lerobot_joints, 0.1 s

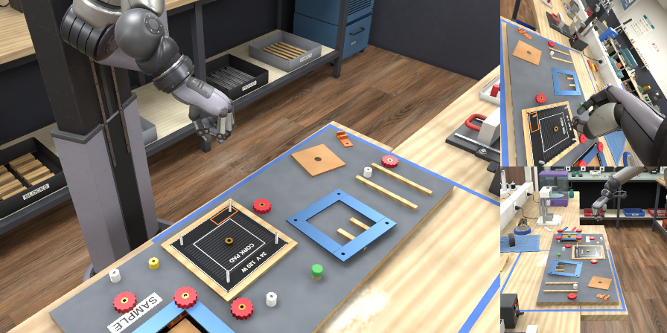R joints 154 -11 -54 119 -103 57 77, 411 -339 218, 0 -1 -100, 99 16 0, 0, tips 14 30 101, 15 48 102, 5 37 61, -8 34 54. Torso joints 778. Camera 690 -921 660, -28 74 -61, 94 35 0
{"j1.pos": 153.8, "j2.pos": -10.8, "j3.pos": -53.8, "j4.pos": 119.5, "j5.pos": -102.8, "j6.pos": 57.1, "j7.pos": 76.8, "grip.pos": 0, "thumb_x.pos": 13.8, "thumb_y.pos": 29.9, "thumb_z.pos": 101.2, "index_x.pos": 14.6, "index_y.pos": 48.2, "index_z.pos": 101.8, "middle_x.pos": 5.1, "middle_y.pos": 36.5, "middle_z.pos": 60.9, "ring_x.pos": -8.4, "ring_y.pos": 33.5, "ring_z.pos": 54.1, "t1.pos": 777.5}

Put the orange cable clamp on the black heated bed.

{"j1.pos": 154.6, "j2.pos": -17.8, "j3.pos": -44.7, "j4.pos": 120.9, "j5.pos": -99.4, "j6.pos": 55.5, "j7.pos": 80.6, "grip.pos": 31, "thumb_x.pos": 12.9, "thumb_y.pos": 13.3, "thumb_z.pos": 104.2, "index_x.pos": 13.2, "index_y.pos": 65.8, "index_z.pos": 105.0, "middle_x.pos": 4.8, "middle_y.pos": 36.5, "middle_z.pos": 62.9, "ring_x.pos": -8.1, "ring_y.pos": 33.5, "ring_z.pos": 56.1, "t1.pos": 777.7}
